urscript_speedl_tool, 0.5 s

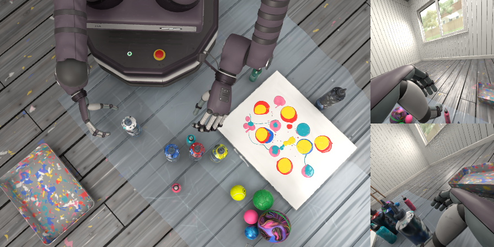R -308 1353 286, 87 42 -24, -27 0 -96, 96, tips 15 -13 139, 21 97 141, 4 98 141, -12 98 136, -28 101 121. L 37 1023 224, -47 82 -33, -4 36 93, 30, tips 15 -20 139, 21 -64 141, 4 -65 140, -12 -66 136, -27 -68 121. Camera 1505, 0 98 20, 100 0 0

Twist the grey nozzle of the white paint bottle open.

speedl(in_tool([-0.014, -0.004, 0.125, 0.00, 0.00, 0.00]), a=5) # right
rq_move(82) # right
set_thumb([0.000, 0.027, 0.002]) # right
set_index([0.000, -0.015, 0.000]) # right
set_middle([0.000, -0.014, 0.000]) # right
set_ring([0.000, -0.015, 0.000]) # right
set_little([0.000, -0.014, 0.000]) # right
speedl(in_tool([0.000, 0.000, 0.000, 0.00, 0.00, 0.00]), a=5) # left
rq_move(188) # left
set_thumb([0.000, 0.000, 0.000]) # left
set_index([0.000, 0.000, 0.000]) # left
set_middle([0.000, 0.000, 0.000]) # left
set_ring([0.000, 0.000, 0.000]) # left
set_little([0.000, 0.000, 0.000]) # left
